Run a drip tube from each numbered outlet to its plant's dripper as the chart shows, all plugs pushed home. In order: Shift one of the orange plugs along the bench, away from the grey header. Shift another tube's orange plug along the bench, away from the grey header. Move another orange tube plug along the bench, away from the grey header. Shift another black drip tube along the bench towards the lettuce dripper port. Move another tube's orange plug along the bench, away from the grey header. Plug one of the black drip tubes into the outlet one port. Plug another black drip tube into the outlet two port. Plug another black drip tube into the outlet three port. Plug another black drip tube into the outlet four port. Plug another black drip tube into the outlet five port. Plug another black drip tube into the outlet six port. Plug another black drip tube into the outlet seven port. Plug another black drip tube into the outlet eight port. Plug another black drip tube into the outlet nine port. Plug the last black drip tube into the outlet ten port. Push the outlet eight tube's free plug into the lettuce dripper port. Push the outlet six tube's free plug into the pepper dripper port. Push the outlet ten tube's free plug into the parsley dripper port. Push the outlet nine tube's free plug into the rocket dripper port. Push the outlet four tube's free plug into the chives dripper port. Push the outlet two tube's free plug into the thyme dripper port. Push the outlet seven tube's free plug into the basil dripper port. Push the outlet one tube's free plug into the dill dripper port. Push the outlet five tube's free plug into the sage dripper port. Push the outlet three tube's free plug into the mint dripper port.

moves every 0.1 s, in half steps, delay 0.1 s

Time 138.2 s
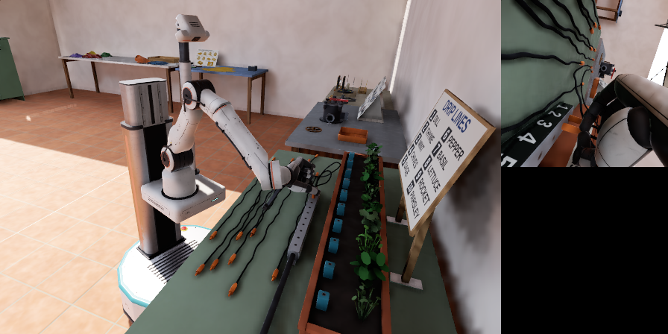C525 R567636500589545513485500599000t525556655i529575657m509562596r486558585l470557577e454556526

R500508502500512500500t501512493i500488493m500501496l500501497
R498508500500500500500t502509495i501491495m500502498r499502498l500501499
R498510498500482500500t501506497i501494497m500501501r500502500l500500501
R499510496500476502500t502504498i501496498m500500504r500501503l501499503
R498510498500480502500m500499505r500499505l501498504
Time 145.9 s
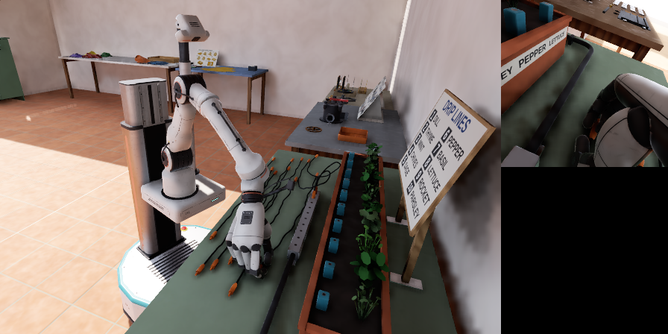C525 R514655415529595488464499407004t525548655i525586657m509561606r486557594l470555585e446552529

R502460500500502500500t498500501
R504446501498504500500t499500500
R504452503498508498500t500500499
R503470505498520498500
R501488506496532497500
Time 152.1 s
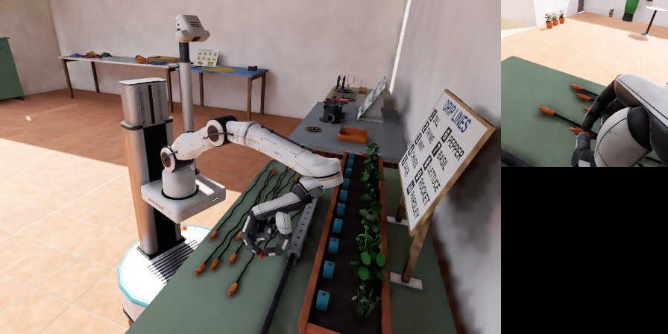C525 R512643418488590457404501529000t525553655i526579657m510564589r486560580l469559572e477584510

R532470552528508463500t501507496i501493496
R535470558529508461500t502508496i502492496
R534470560529506461500t502510495i502491495
R536470561529504461500t502511495i502490495
R538470563529504459500
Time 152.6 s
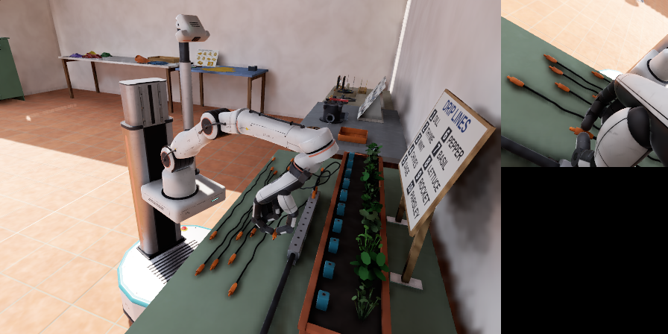C525 R523636434517597481411524538000t525553654i526579657m510564589r486560580l469559572e472578511

R540472565529504459500i502489495
R541474570530506461500
R544476574534508464500
R546480575535512468500
R546484575538518473500
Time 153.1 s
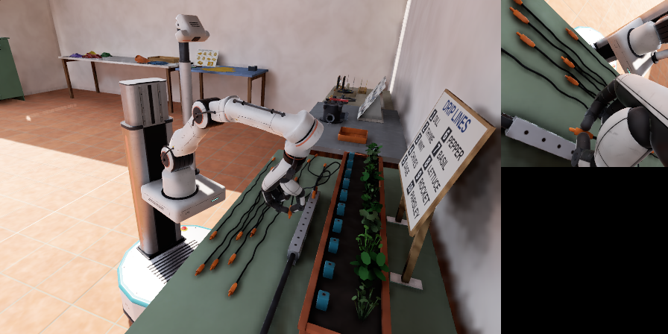C525 R538628456551586506426540555000t525553655i527579657m510564589r486560580l469559572e464569514

R545490571539522478500
R541494566539524479500
R538496563539524481500
R535498558536526483500
R531500556535528481500
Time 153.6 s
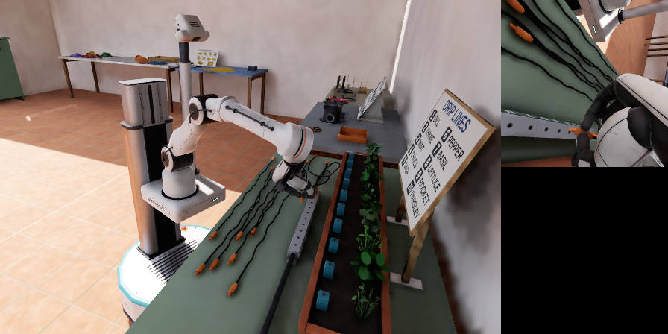C525 R550626472566573519445528579000t525553655i527579657m510564589r486560580l469559572e462567515

R529500555533530478500
R530502553533530478500
R530502551529530477500
R528502551526530475500
R521504545521526476500
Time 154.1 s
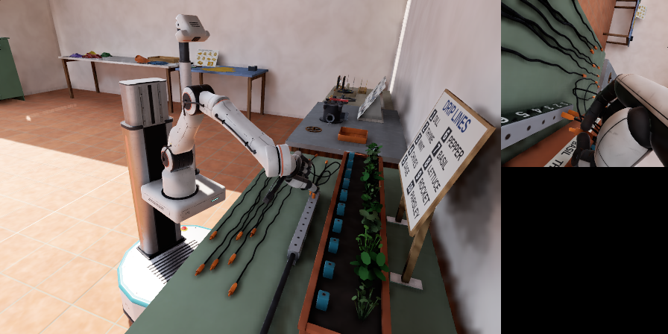C525 R560626487583553517474510596000t525553655i527579657m510564589r486560580l469559572e455560521

R512520529515518485500
R503532515508508493500
R499524506503502496500t503512494
Rt503510495i501491495r500501499
Rt502506497i500495497m500500499l500501500
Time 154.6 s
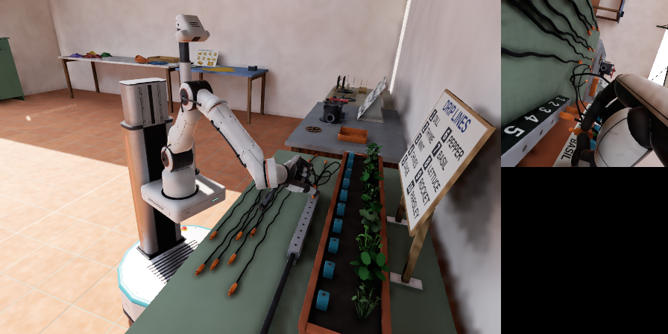C525 R563631492589544512486502599000t525553655i527579657m510564589r486561580l469559572e452557524

Rt502505497
hold
Ri501496498
hold
Rt499505498i501495497
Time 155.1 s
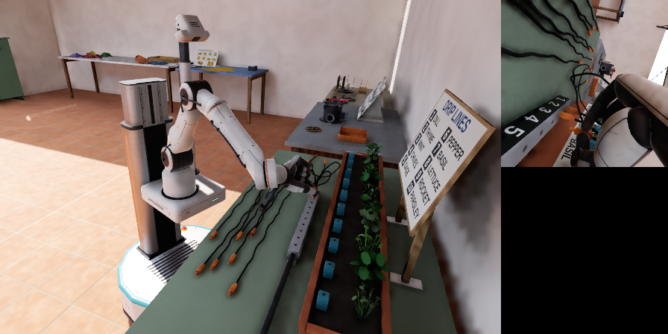C525 R563630492589544512485503599000t526553654i526579657m510564588r486561579l469560572e452557524

hold
hold
hold
hold
hold
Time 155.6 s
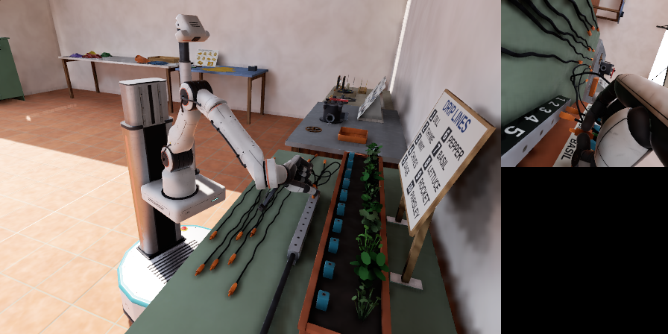C525 R563631492589544512485503599000t525553655i526579657m510564588r486561579l469560572e452557524

hold
hold
hold
hold
hold
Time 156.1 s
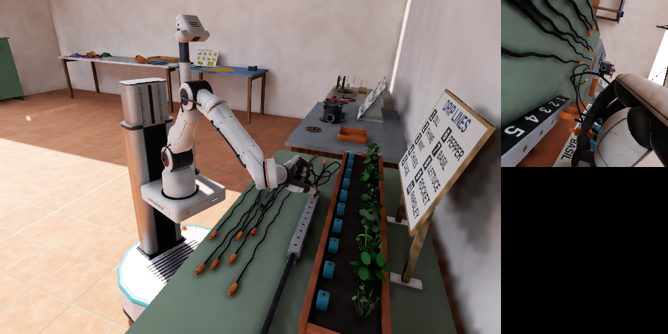C525 R563631492589544512485503599000t525553655i526579657m510564588r486561579l469560572e452557524

hold
hold
hold
R498508500
R498518500500500498500
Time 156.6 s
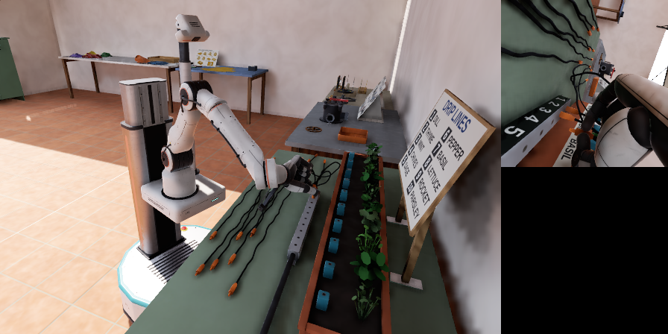C525 R563631492589544512485503599000t525553655i526579657m510564588r486561579l469560572e452557524

R498522500
R498520502502500498500
R498518502502500498500
R498518502
hold
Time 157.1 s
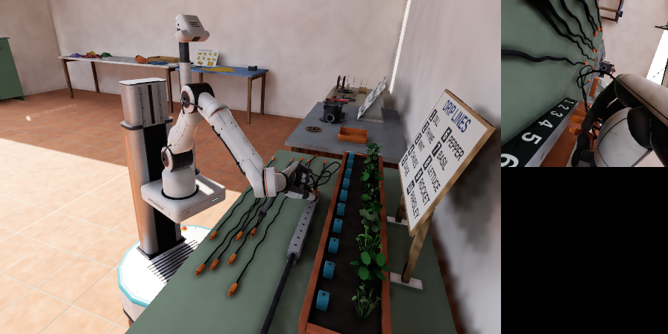C525 R563637491590542513485501599000t525553655i526579657m510564588r486561579l469560572e454558522

R500502502
hold
hold
R496498499504500501500
R495500497508500502500
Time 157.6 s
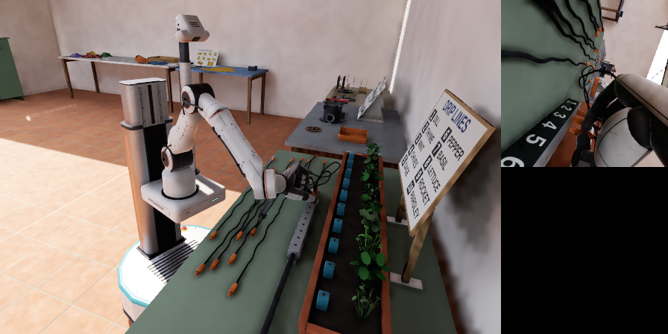C525 R563638492590542513485501599000t525553655i526579657m510564588r486561579l469560572e454559522

hold
R498502500
R498504502
R498506502
R498506502
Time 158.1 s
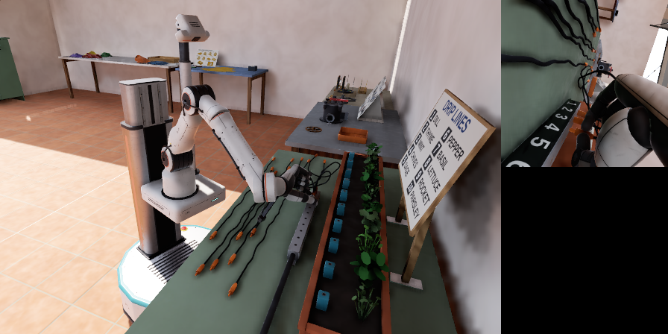C525 R563639491589542514485498599000t525553655i526579657m510564588r486561579l469560572e455560520

R498506502
hold
Ri501494497m500500501
Rt501507497i501493497
Rt501508496i501492496
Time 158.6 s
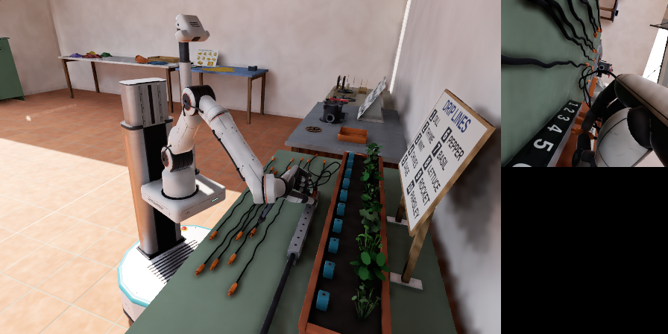C525 R563640491589542514485498599000t524553655i526579657m510564589r486561579l469560572e455560520

Rt502510495i502489495l501499500
R500504502500506500500t502514493i503486492
R500510502500512500500t502515493i503485492
R498512498498498500500
R497512495498478500500
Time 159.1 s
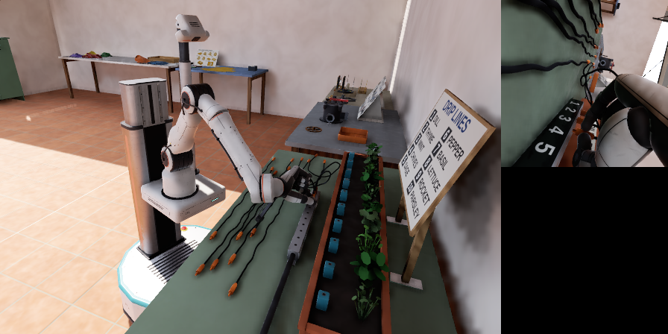C525 R563641491590542510490498599000t523553654i526579657m510564589r486561579l469559572e454559521

R499514494500470500500
R499514494500476500500
R499514496500496500500
R500514500500518502500
R499514504500530502500
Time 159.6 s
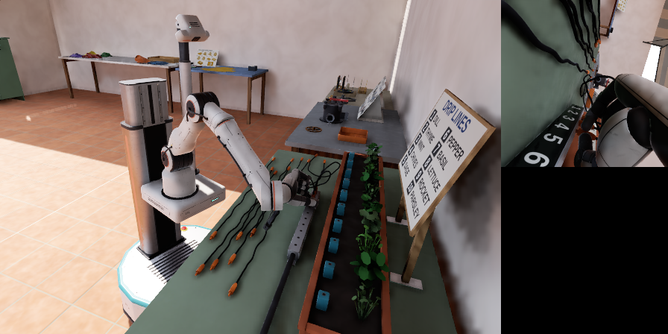C525 R563642491588542523476497597000t521554654i526579657m510564589r486561579l469559572e459565515

R499512504498530500500
R498514500498506500500
R498512498500484500500
R498504498
R498498500500500500500
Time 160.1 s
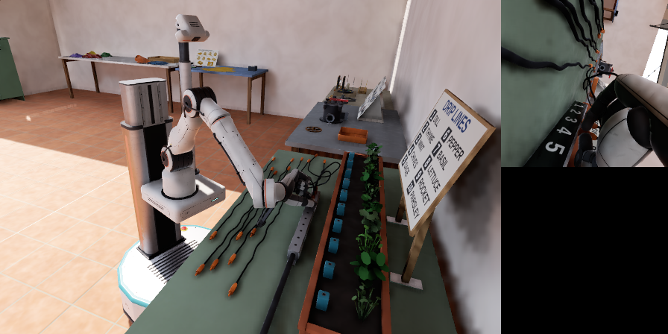C525 R563643491589542516484497599000t521554654i526579657m510564589r486561579l469559572e456562519

hold
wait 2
Rt504510495i502489493m500499503r500499502l501499502
Rt503501498i500499497m499497510r500498506l501498505
Rt503495500i500506499m499498513r500495510l501497510
Rt502493501i499506500r500497511l501498506
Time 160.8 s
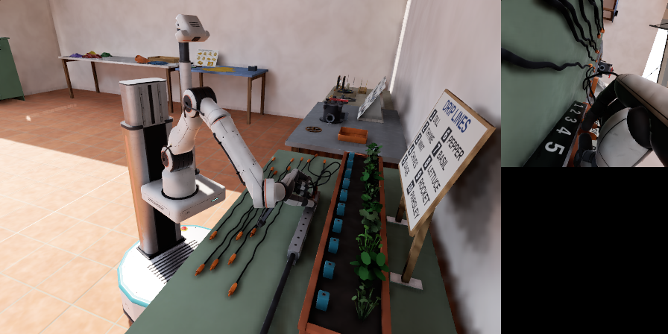C525 R563643491590542515485497599000t522554654i526580657m509563593r486560582l469558574e456561519

Rt501493501i499506500m500500507l500499503
Rt500496501i499502500m500500503r500501504l500500503
Rm500500503
R496496501i500499500r500500501
R480492498l501500502
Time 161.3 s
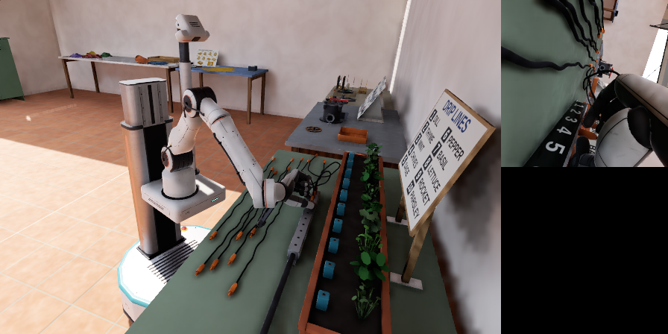C525 R563643491590542515485497599006t524547655i525587656m509561605r486557593l470556583e456561519

R462484496t500501500
R454470495
R457460493500498502500
R461458490496488509500
R464464486492476519500
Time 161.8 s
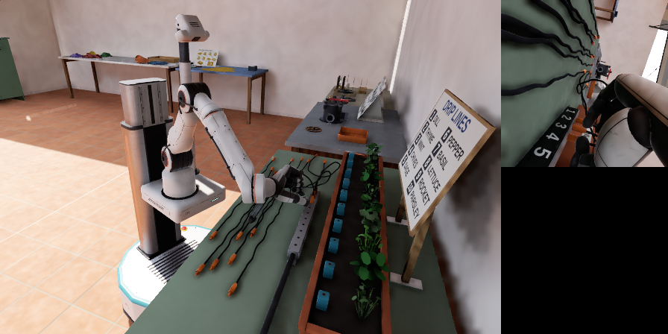C525 R553636489589543515484498599005t524547655i525586657m509561605r486557594l470556584e450557521

R469478483487470524500
R473490482484468527500
R475496483484466527500
R477498483482466527500
R475498485481466525500
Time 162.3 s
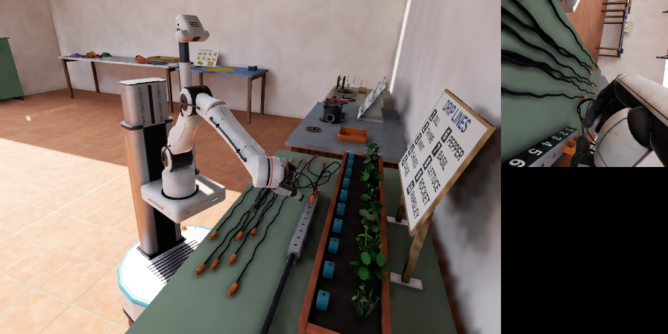C525 R544633485571564530457505590005t524547655i525586657m509561605r486557594l470556584e456562517

R474498486479466524500
R473498484474468525500
R473500484474470525500
R473502484472474527500
R473506484472476527500
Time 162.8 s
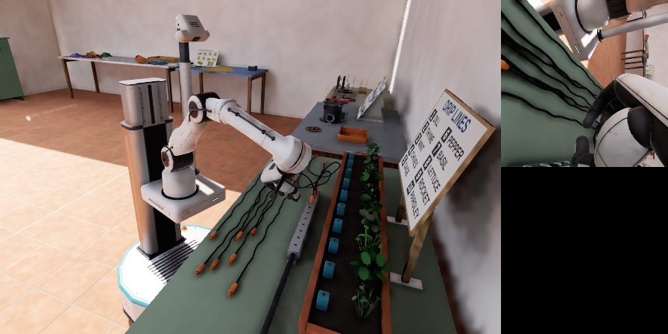C525 R536634481548582532433510574005t524547655i525586657m509561605r486557594l470556584e462566516

R470504486470476526500
R468506485468478528500
R470506486465482530500
R470510486465486530500
R470512486465488530500
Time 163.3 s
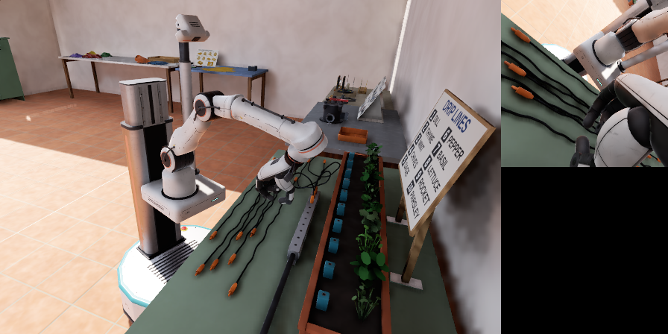C525 R526636476521597512417511555005t524547655i525586657m509561605r486557594l470556584e466565522

R470510486463488529500
R470512486464488527500
R470512486464490527500
R470512486462490527500
R470514486462490527500
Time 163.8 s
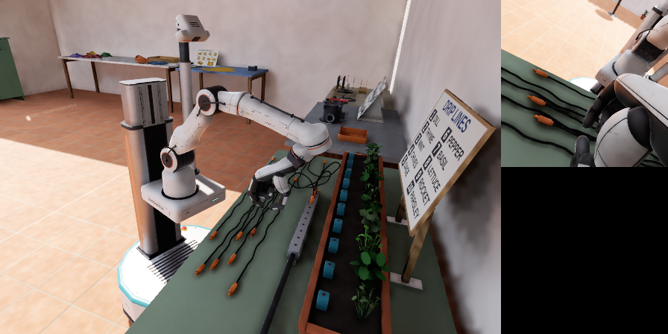C525 R516640469494597477410505543005t524547655i525586657m509561605r486557594l470556584e467561531

R470518488465490523500
R474524486470492518500
R482532490481496512500
R491536492
R497524495
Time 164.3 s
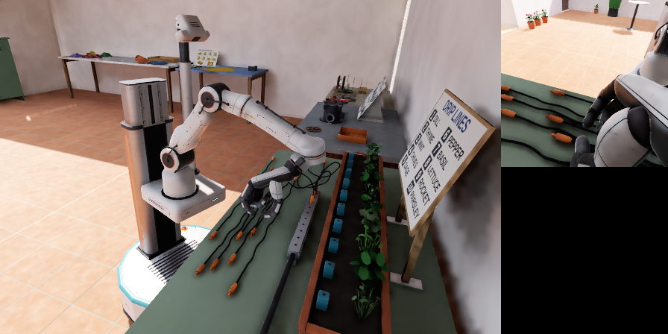C525 R510646464482586453407500536005t524547655i525586657m509561605r486557594l470556584e468561534

R498506500500500500500
hold
hold
R493500486
R488500471
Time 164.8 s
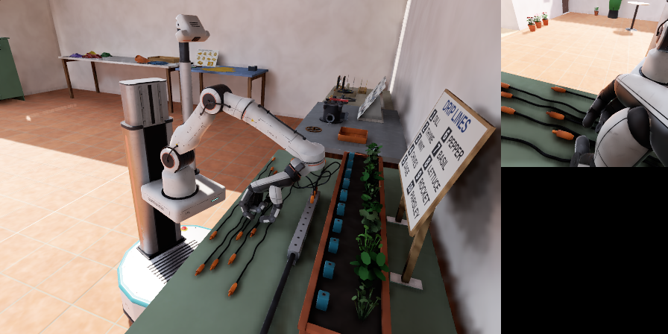C525 R509649464481586452407499536005t524547655i525586657m509561605r486557594l470556584e470562534

R485500464498500498500
R488502469
R490506480
R494510491
R496512497
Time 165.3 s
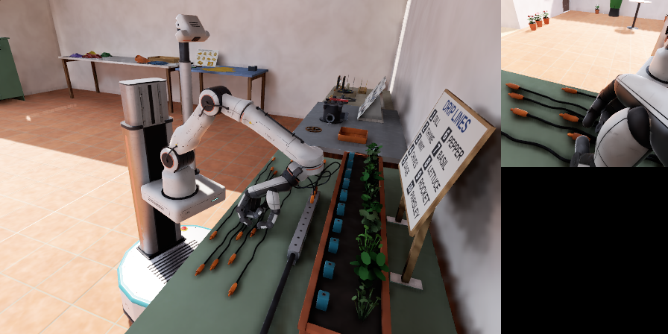C525 R507650456482586452407500536005t524547655i525586657m509561605r486557594l470556584e469563530

R500512498
R507508497
R511502496
R513502495
R513502495
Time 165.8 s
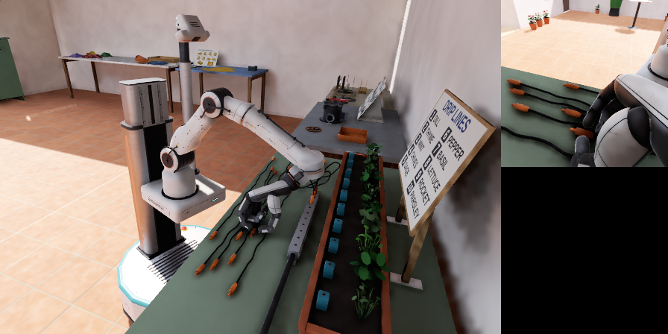C525 R508653455482586452407500536005t524547655i525586657m509561605r486557594l470556584e471564529

R507504497
R500508500
R496510501
R496510501
R496508501
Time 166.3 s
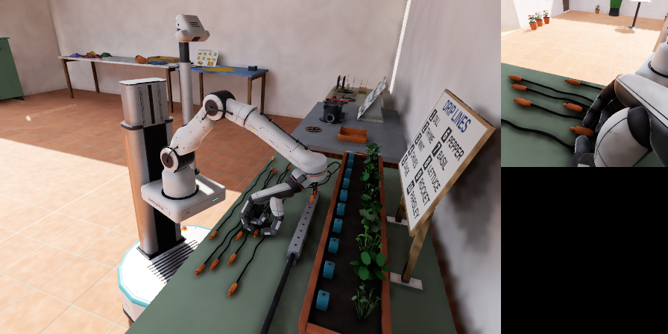C525 R510655454482586452407501536005t525548654i525586657m509561605r486557594l470556584e473566529

Rt499500500
Ri500499500
hold
Rt499502501i500497500
Rt499504501i500495500
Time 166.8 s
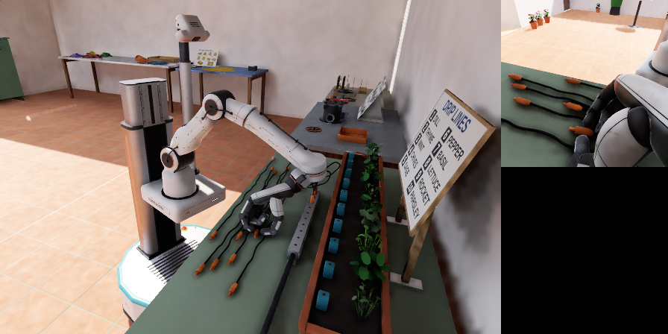C525 R510655454482586451407501536005t525547654i525586657m509561605r486557594l470556584e472566529

hold
Rt499499500i501495500
Ri501495500
Ri501495500
Ri500495500
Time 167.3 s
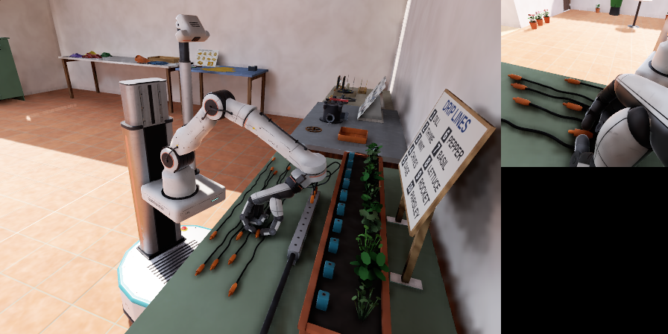C525 R510655454482586452407501536001t525548654i526580657m509561606r486557594l470556584e472566529

Ri500495500
Ri500495500
Rt499501500i500499499
Rt500506499i501495497m500500498r500500498l500500499
Rt500510497i502491495m500499495r500500496l500500496
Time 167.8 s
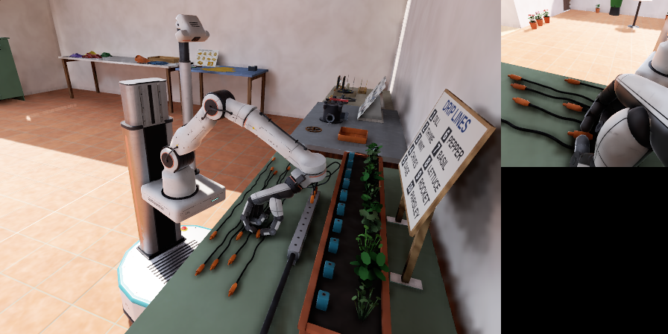C525 R510655454482586452407501536000t525548654i526577657m509561605r486557593l470556584e472566529

Rt501513495i502489494r500500496l501500496
R496496501m500500495r500500496l501501496
R496488501m500500495r500500496l501501496
R496478501t500512495r500500496
R498468500t500508497i501493497m500500496r499501496l500501497
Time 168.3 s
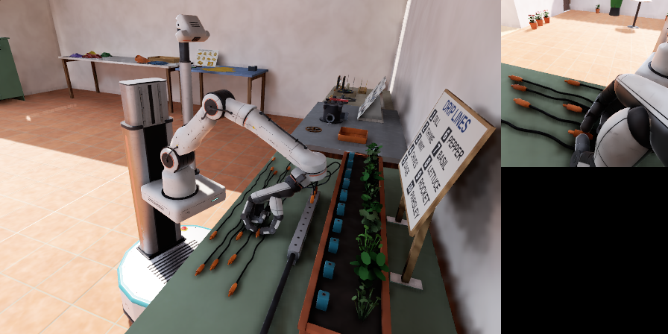C525 R510653454482586452407501536000t525550654i526576656m509561597r487557587l470557578e472565529

R498464500t500505498i501495498m500500496r499501496l500501497
R498466500500502500500m500500496r499501496l500501497
R498472500m500500496r500501496l500501497
R498480500t500506498m500501497l500501497
Rr500502498
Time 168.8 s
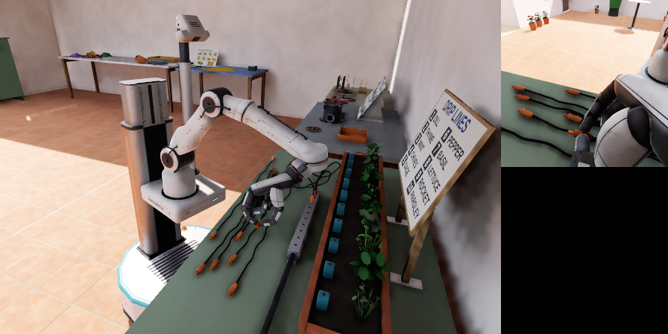C525 R510645454482586452407501536000t525550655i526576657m509561592r486558581l469559574e470564530

R498496500m500502498
Rr499502499
Rm500502499r499502499
R500498502
R507492506507504495500
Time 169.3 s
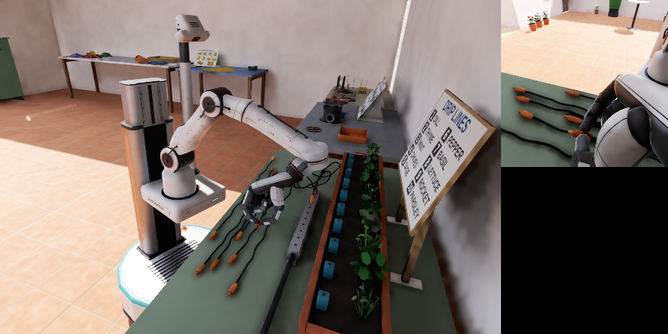C525 R510645454482586452407500536000t525550655i526576657m509564589r486560579l469559572e470564530

R514488509515508489500
R520482510521512480500t501506497i501494496
R525478515524514474500t501508497i502493496
R529474518526516471500t500506497i501494496
R531476519529516469500t500508497i501493496
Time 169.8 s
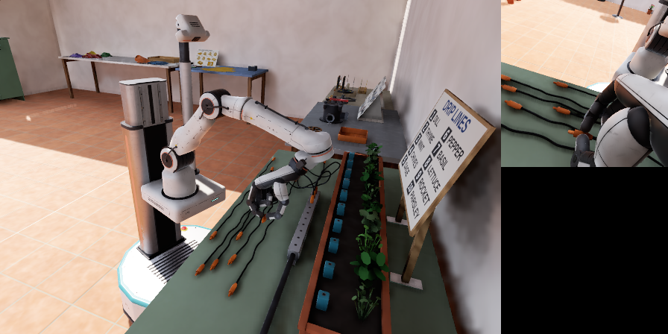C525 R516641458492594468411508546000t525550655i527576657m509564589r485561579l469559572e470565527

R533474517527514467500t501509496i501492495
R533476519526514464500t501510496i502491495
R534474521528514465500t501511495i502490494
R532474521528514465500i502489494
R534478521528516465500
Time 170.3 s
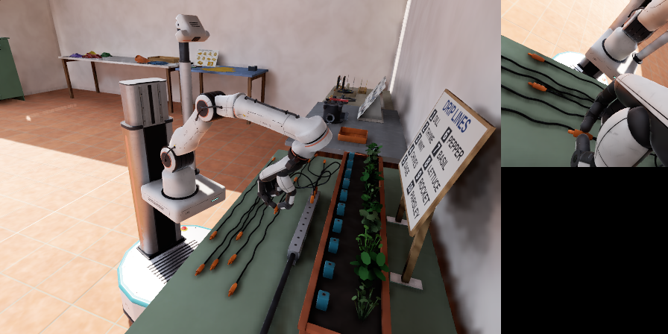C525 R528634466521598495425519563000t525550655i526576657m509564589r485561579l469559572e466566521

R536478522530518465500
R536482522529518467500
R536484522529518469500
R536484522530518472500
R534488521530520472500
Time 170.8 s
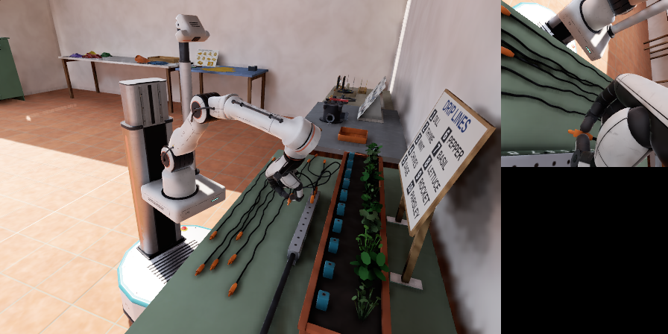C525 R539629472545588513441519578000t525550655i526576657m509564589r485561579l469559572e463566517

R534490521530524472500
R532490521530524474500
R530492521528524473500
R530494521528526473500
R528494522528526471500
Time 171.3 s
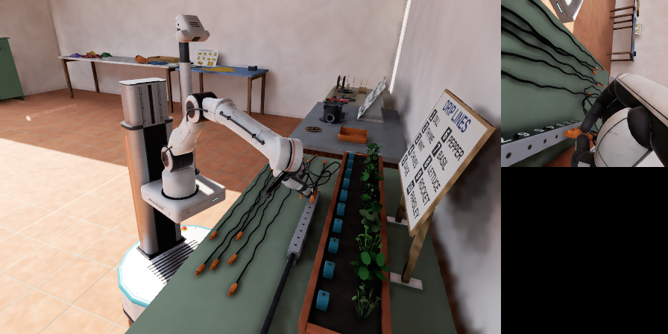C525 R551626479570568523465505594000t525550655i526575657m509564589r485561579l469559572e458564515

R528494520525526470500
R527496520522526472500
R523500519519524475500
R512518513511516484500
R503530507504508491500
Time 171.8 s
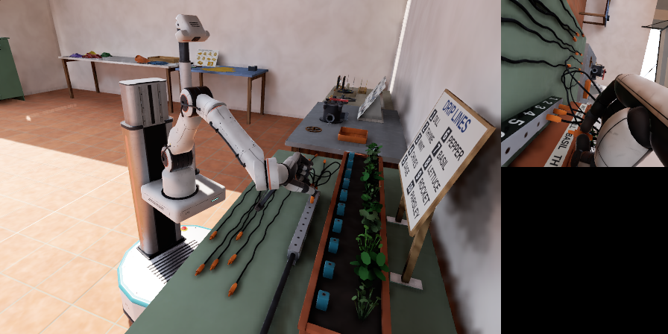C525 R559626483586547517484492598000t525550655i526575657m509564589r485561579l469559572e453561518

R500524502
Rt501508496i501493496
Rt501509495i501492495
Rt501506497i501495497m500500499
Rt501505498
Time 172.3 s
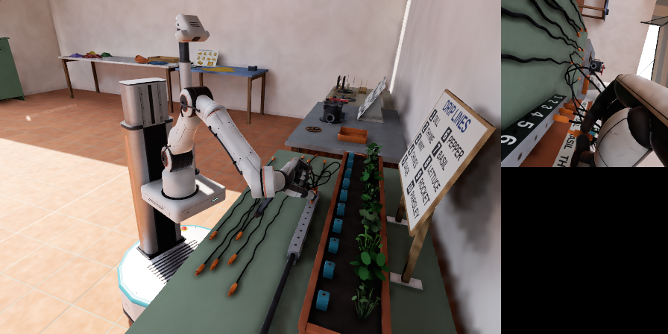C525 R559629483588545517486492599000t525550655i526576657m509564589r485561579l469559572e454561518

hold
hold
hold
hold
hold
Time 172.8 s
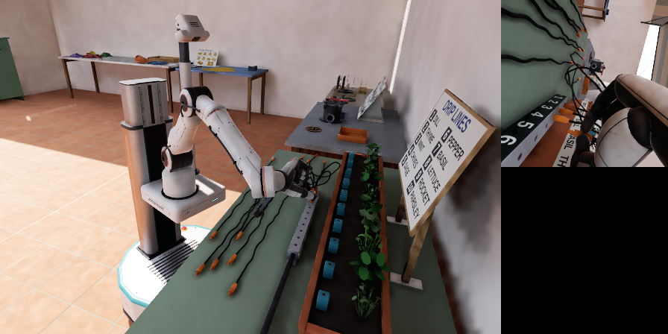C525 R559629484588545517486492599000t525550655i526576657m509564588r485561579l469559572e453561518

hold
hold
hold
hold
hold
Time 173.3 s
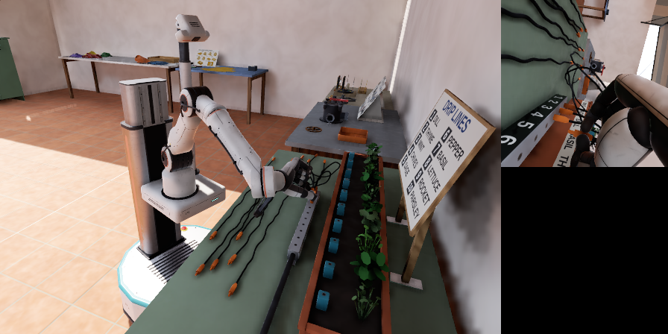C525 R559629484588545517486492599000t525550655i526576657m509564588r485561579l469559572e453561518

hold
hold
hold
hold
hold
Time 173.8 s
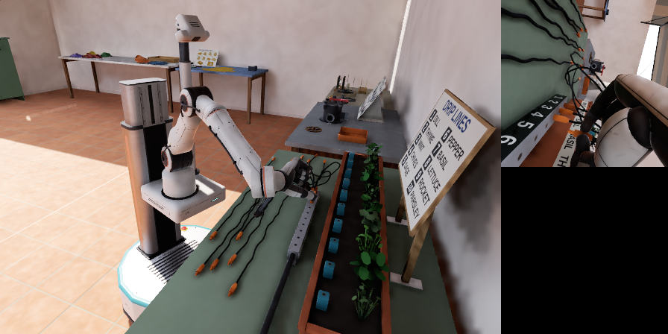C525 R559629484588545517486492599000t525550655i526576657m509564588r485561579l469559572e453561518

hold
hold
hold
hold
R498500502
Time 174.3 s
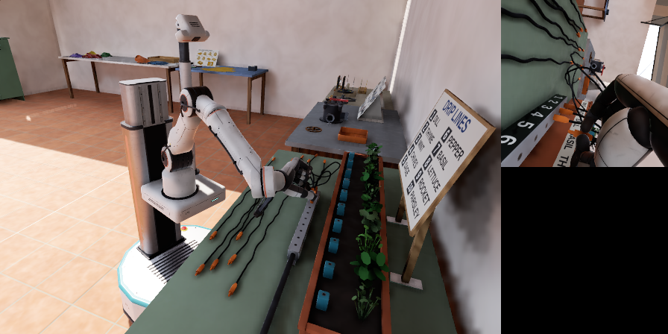C525 R559629484588545517486492599000t525550655i526576657m509564588r485561579l469559572e453561518

R498510502
R500520502498500500500
R500524502
R500524502498500500500
R498524502496500499500
